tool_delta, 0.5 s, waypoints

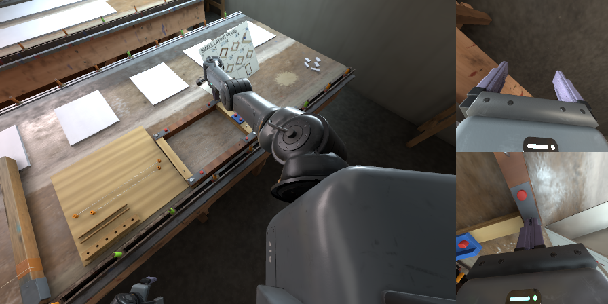R -69 717 781, 0 100 0, -55 0 84, 3. L -316 871 -157, 0 100 0, -12 0 -99, 94. Base. Head -83 60. Camera 1564, 0 87 50, 100 0 0

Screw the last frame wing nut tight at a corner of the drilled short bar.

R500499500500500410533 L500500500500500500500 B500500500
